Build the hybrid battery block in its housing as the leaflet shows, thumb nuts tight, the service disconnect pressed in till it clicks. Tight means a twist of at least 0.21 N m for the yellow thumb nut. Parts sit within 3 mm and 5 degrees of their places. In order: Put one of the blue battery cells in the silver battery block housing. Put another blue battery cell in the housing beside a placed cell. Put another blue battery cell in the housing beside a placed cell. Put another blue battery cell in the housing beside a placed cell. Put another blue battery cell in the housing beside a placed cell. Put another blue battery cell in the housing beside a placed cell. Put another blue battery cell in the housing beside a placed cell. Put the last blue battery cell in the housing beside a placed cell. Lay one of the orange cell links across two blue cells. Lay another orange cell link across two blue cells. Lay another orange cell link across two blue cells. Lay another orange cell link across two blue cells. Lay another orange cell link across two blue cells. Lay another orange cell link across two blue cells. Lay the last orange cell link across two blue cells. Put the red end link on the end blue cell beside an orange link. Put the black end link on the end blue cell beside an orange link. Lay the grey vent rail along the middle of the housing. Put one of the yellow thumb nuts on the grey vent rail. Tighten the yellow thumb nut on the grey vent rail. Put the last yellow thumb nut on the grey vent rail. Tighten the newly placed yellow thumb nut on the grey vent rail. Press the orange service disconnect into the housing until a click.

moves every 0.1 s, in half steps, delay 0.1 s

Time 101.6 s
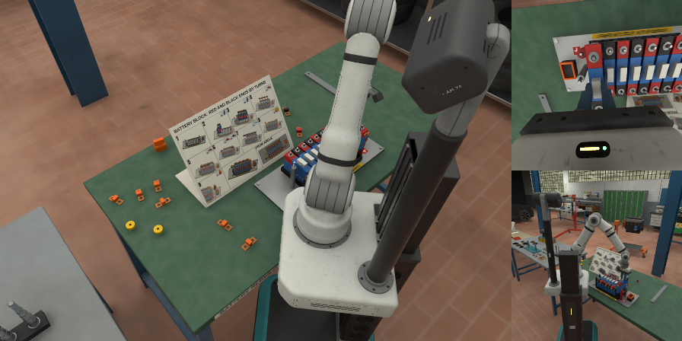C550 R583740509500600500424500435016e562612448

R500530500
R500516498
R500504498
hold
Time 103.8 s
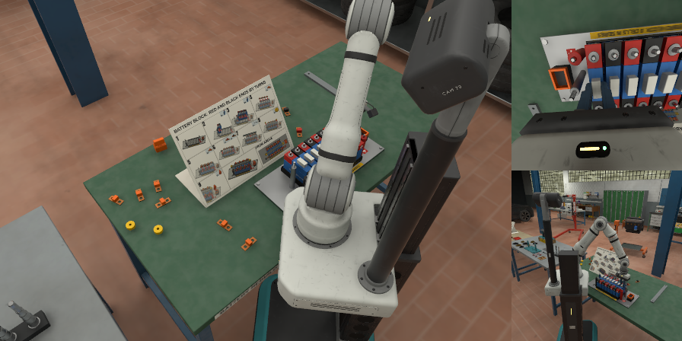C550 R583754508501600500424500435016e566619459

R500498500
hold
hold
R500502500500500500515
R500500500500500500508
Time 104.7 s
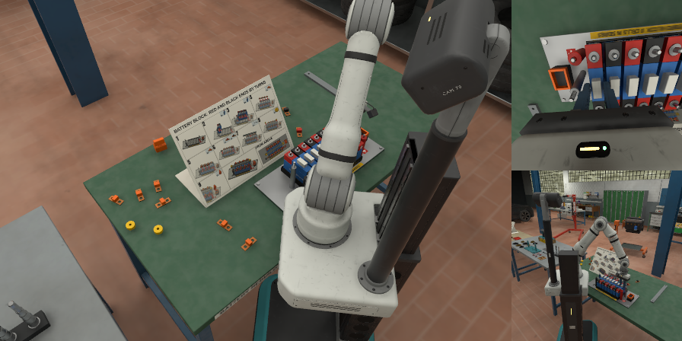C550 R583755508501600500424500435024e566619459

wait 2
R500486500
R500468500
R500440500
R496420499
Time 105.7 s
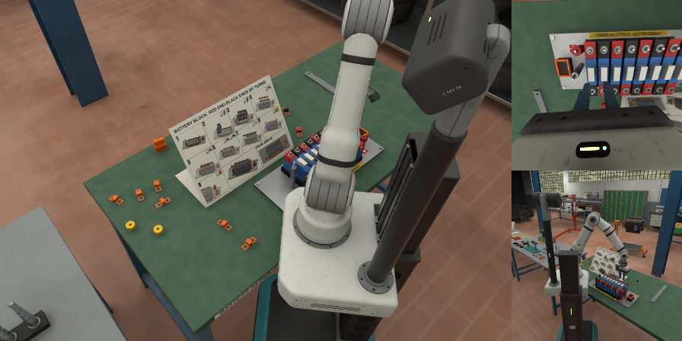C550 R578736506501600500430501429024e560611446

R386466451498448500500
R375472445498442500500
R371476444498442500500
R368478443500444502500
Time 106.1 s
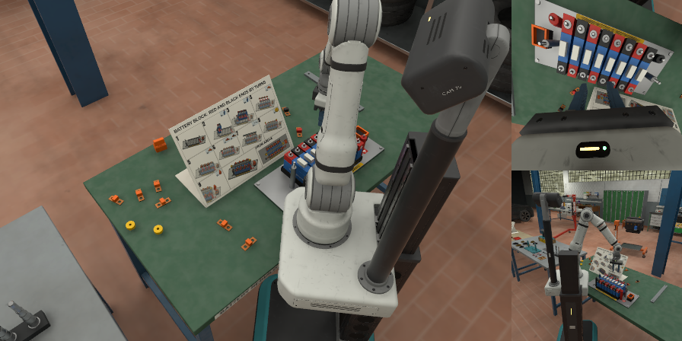C550 R555730497502600500460501408036e550605434

R368482443498448502500
R368484443498450502500
R368486443498452502500
R368488441498454502500
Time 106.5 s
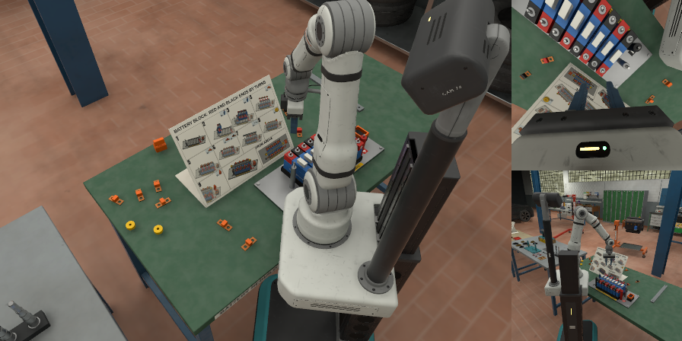C550 R528726485502600500495501400036e543602422

R368488443498458502500
R367490445498462502500
R367492445498464502500
R366494443498468502500
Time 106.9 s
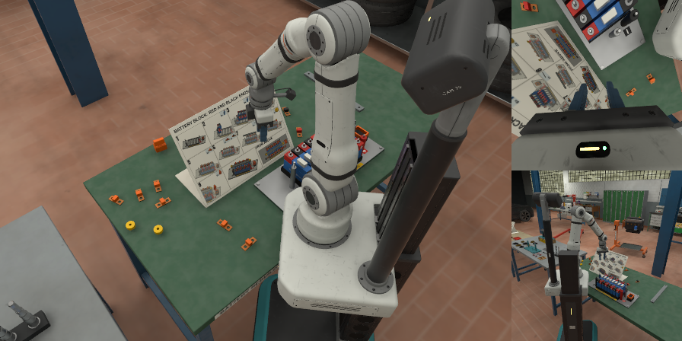C550 R502724474501600501524500403036e539601417

R366498443498470502500
R364502444498472502500
R364508444498476502500
R364514444498478502500
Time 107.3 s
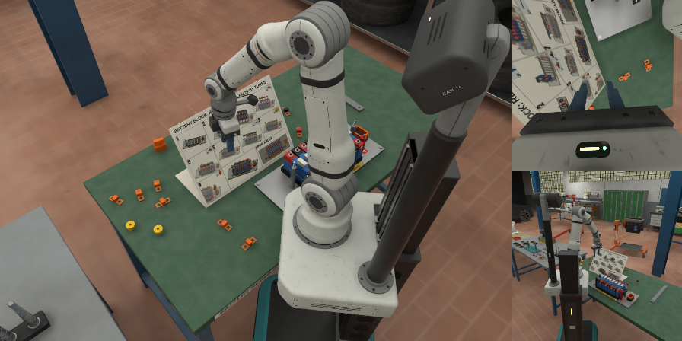C550 R472723461501600501545500411036e527603418

R366524443498482502500
R366534443498484502500
R369548447498488502500
R373560454498490502500
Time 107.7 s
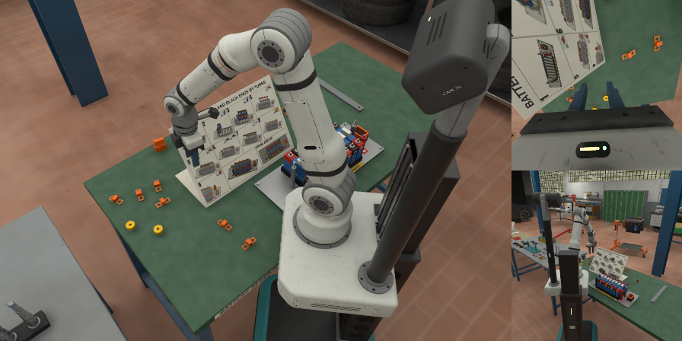C550 R449728451501600500554500416036e514607420

R383580475
R394598499500496502500
R418616518
R442622528
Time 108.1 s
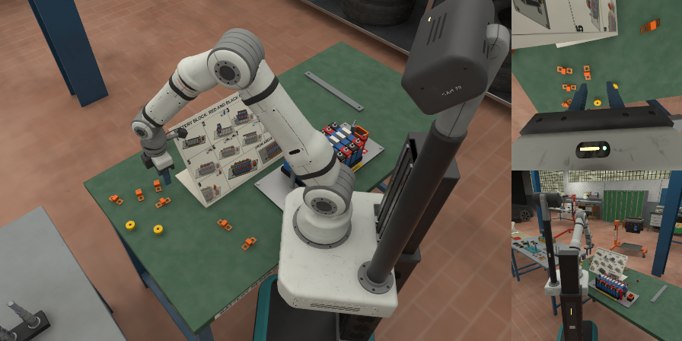C550 R427745447501600500558500419036e492619423

R468608523
R483586516
R491564508500500502500
R497550505
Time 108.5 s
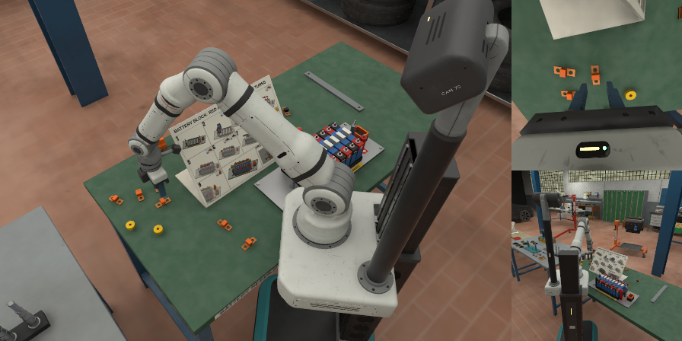C550 R420765451500600500558500419036e477634429

R498530502
hold
hold
hold
R500514500
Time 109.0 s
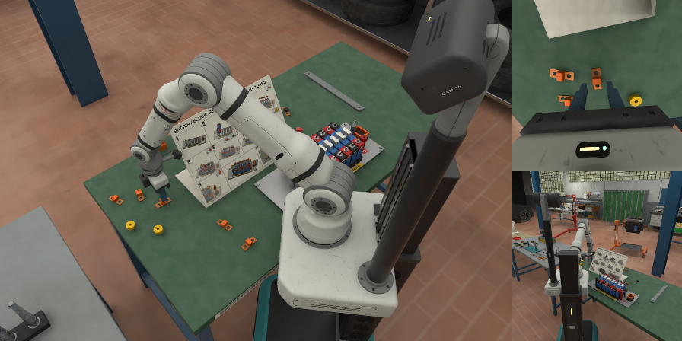C550 R420770451500600500558500419036e474638431

R500530500
R500542500
R498542500
R500534498
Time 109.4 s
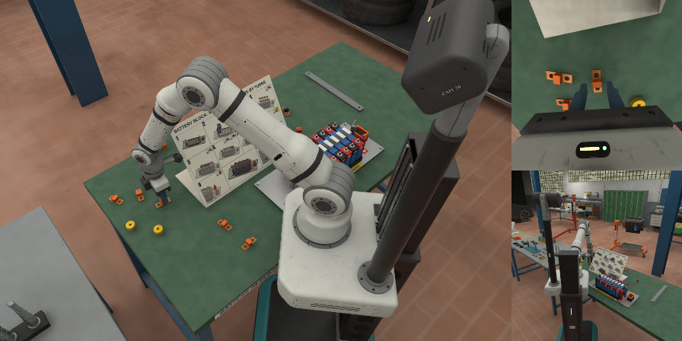C550 R420775451500600500558500419036e471641431

R500522498
hold
hold
hold
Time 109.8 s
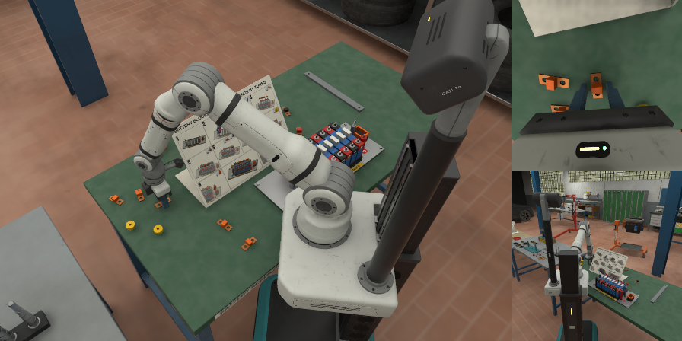C550 R420780451500600500558500419036e469645432

R500500502500500500474
hold
hold
hold
hold
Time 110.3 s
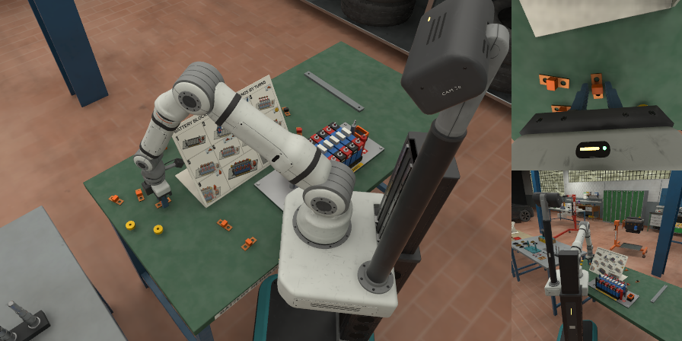C550 R420780451500600500558500419026e469645432

hold
hold
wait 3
R502484500
R502466498
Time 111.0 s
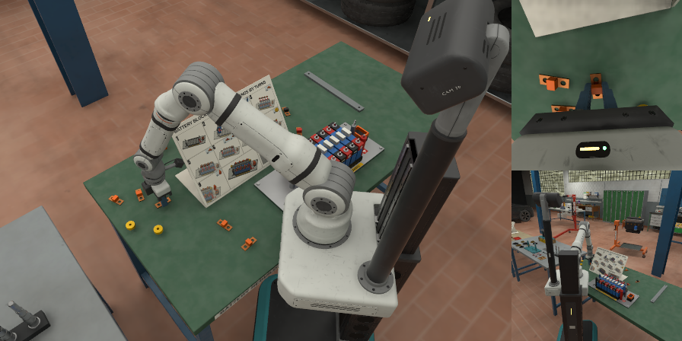C550 R420780451500600500558500419019e469645432

R505432497
R511406492
R527382480
R551376469
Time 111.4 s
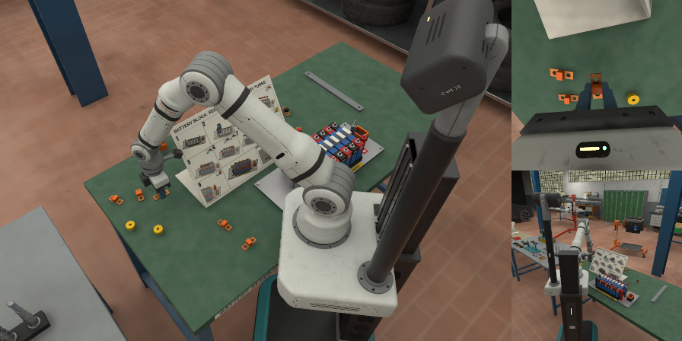C550 R422762449500600500558501419019e478632428

R581384465500498498500
R604404471
R624428496498496498500
R633448524
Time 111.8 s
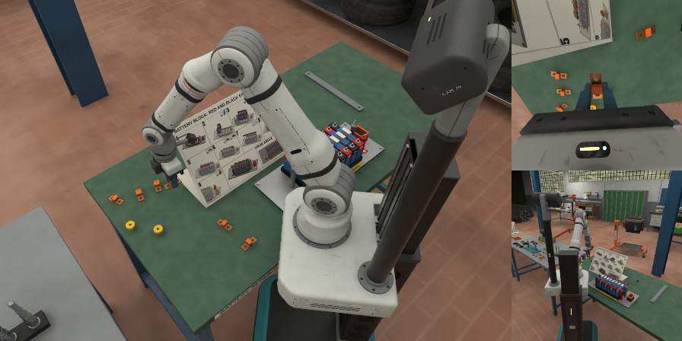C550 R438744444500600501559501419019e494618422

R638466548500496498500
R638478558
R637490562
R637496564500498498500
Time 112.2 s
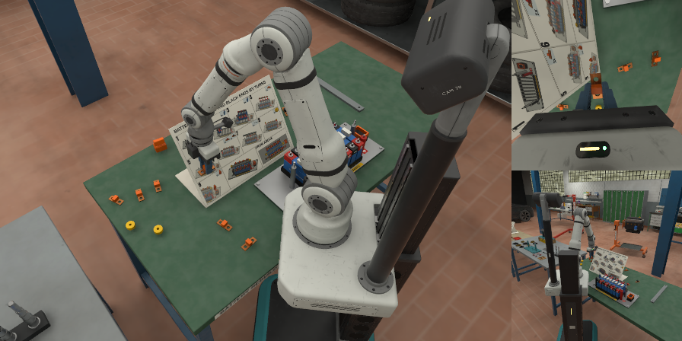C550 R465737453500600500561500421019e514608422

R637502564500496500500
R639506564502496500500
R639510564502496498500
R637512564502496498500
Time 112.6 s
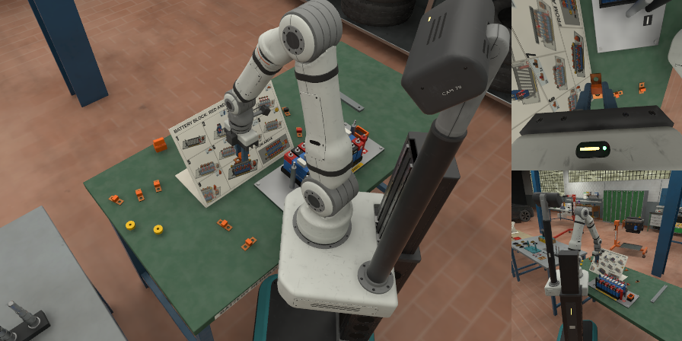C550 R493737466499600500562500422019e528604424

R635514565502496498500
R635516563
R628522558502498498500
R613530553502498498500
